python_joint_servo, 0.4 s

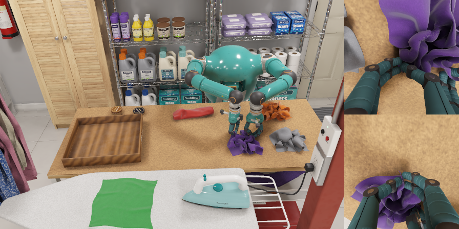R joints 132 40 -89 66 107 -89 -100, 611 -50 29, -1 -1 -100, -89 46 1, 0, tips 0 -7 143, 12 9 145, -12 9 145. L joints 129 39 -85 62 -77 91 -42, 627 58 27, 0 1 -100, -3 -100 -1, 0, tips 0 5 142, 12 -6 144, -12 -8 145. Torso joints 333. Base. Camera 1927 -269 1102, -81 -7 -58, -5 100 -5
right.servo_j([2.301, 0.704, -1.554, 1.144, 1.875, -1.549, -1.752])
right.gripper.move(0.000)
right.move_thumb(0.000, -0.007, 0.143)
right.move_index(0.012, 0.009, 0.145)
right.move_middle(-0.012, 0.009, 0.145)
left.servo_j([2.253, 0.686, -1.477, 1.076, -1.348, 1.591, -0.729])
left.gripper.move(0.000)
left.move_thumb(0.000, 0.005, 0.142)
left.move_index(0.012, -0.006, 0.144)
left.move_middle(-0.012, -0.008, 0.145)
torso.move(0.333)
base.move(0.000, 0.000, 0.000)

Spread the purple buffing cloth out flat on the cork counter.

right.servo_j([2.353, 0.743, -1.562, 1.148, 1.913, -1.591, -1.774])
right.move_thumb(0.000, 0.009, 0.134)
right.move_index(0.012, -0.005, 0.139)
right.move_middle(-0.012, -0.005, 0.139)
left.servo_j([2.301, 0.689, -1.460, 1.051, -1.326, 1.646, -0.738])
left.move_thumb(0.000, -0.009, 0.134)
left.move_index(0.012, 0.006, 0.138)
left.move_middle(-0.012, 0.006, 0.138)
